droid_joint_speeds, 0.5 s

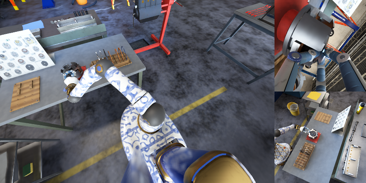R joints -17 72 47 87 28 -85 -51, 662 379 113, 100 -1 -7, 7 -1 100, 0, tips 0 -8 145, 5 5 146, -6 6 146. Torso joints 532. Base. Camera -2 122 688, 42 -21 -88, -45 -89 0

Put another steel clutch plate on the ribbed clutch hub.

[0.16, -0.12, 0.31, 0.01, 0.57, 0.32, -0.40, 0.89, 0.000, -0.029, 0.006, 0.031, 0.016, 0.008, -0.030, 0.017, 0.008, 0.003, 0.000, 0.000, 0.000]
